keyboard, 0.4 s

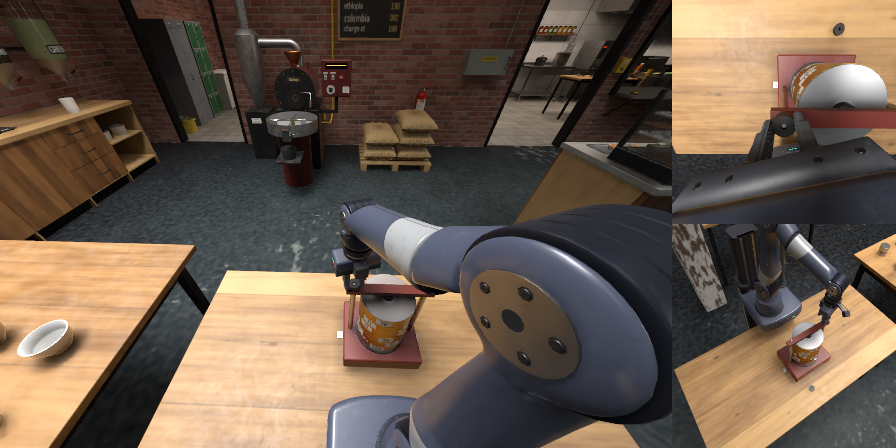R 48 504 355, 0 100 0, 97 0 26, 30. Base. Camera 814, 0 64 77, 100 0 0

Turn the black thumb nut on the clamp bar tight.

> e52 l1 x30
